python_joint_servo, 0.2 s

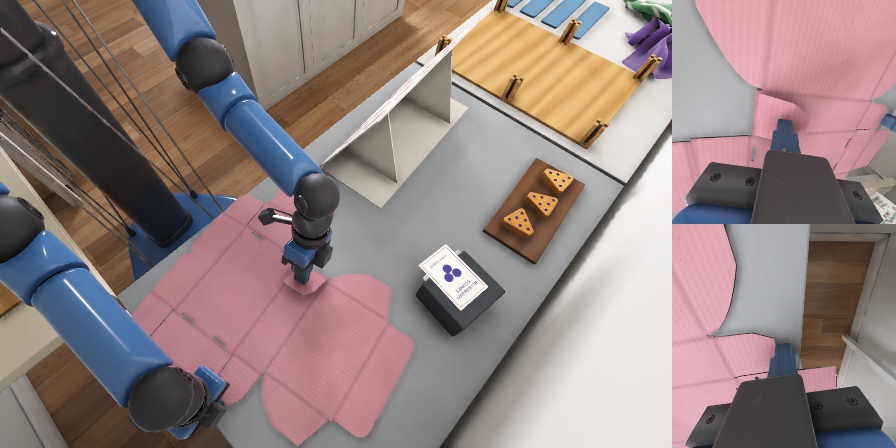R joints 5 34 49 0 -83 -8, 622 -265 12, 0 0 -100, 5 -100 0, 0. L joints -13 32 54 19 -81 14, 608 15 36, 2 -33 -94, 5 -94 33, 0. Torso joints 747. Base. Camera 814 -146 748, -27 38 -89, 81 59 0
right.servo_j([0.088, 0.596, 0.850, -0.004, -1.446, -0.137])
right.gripper.move(0.000)
left.servo_j([-0.235, 0.563, 0.942, 0.332, -1.414, 0.249])
left.gripper.move(0.000)
torso.move(0.747)
base.move(0.000, 0.000, 0.000)

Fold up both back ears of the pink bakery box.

right.servo_j([0.086, 0.599, 0.837, 0.002, -1.436, -0.135])
left.servo_j([-0.265, 0.596, 0.852, 0.309, -1.355, 0.264])
left.gripper.move(0.001)
base.move(0.000, 0.000, -0.001)
